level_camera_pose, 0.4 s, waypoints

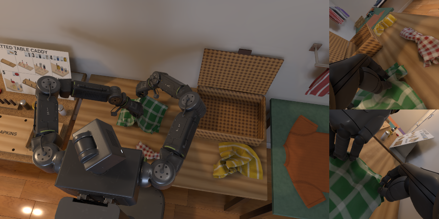R -113 1301 744, 0 100 0, -99 0 15, 0, tips 15 38 102, 18 50 104, 4 42 105, -10 43 102, -23 44 92. L -137 1301 619, 0 100 0, -99 0 15, 0, tips 12 -30 105, 17 -43 106, 3 -42 105, -11 -39 102, -23 -39 92. Base. Camera 1420, 1 89 45, 100 -1 0
R472825436500600500401500515000t500500500i500500500m500500500r500500500l500500500 L466825405500600500401500515000t500500500i500500500m500500500r500500500l500500500 B500500500

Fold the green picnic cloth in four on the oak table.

R475814436500600500401500515000t501519490i499490496m500493497 L470813404500600500401500515000t504471486i500515493m501508496l500499500
